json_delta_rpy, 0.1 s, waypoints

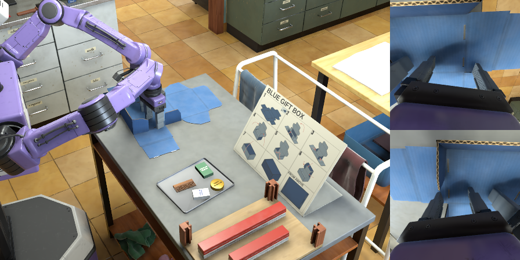R 556 -60 24, -1 0 -100, -30 95 0, 60. L 550 77 21, 0 0 -100, 13 99 0, 90. Base. Camera 205 -1449 1140, 27 73 -63, 94 -35 -1

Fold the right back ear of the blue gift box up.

{"right": {"position": {"x": 0.0, "y": 5.3, "z": -25.2}, "rotation": {"roll": 0.1, "pitch": -0.2, "yaw": 1.2}, "grip": 0.96}, "left": {"position": {"x": -9.8, "y": 13.4, "z": 46.9}, "rotation": {"roll": 0.0, "pitch": 0.0, "yaw": 17.5}}}
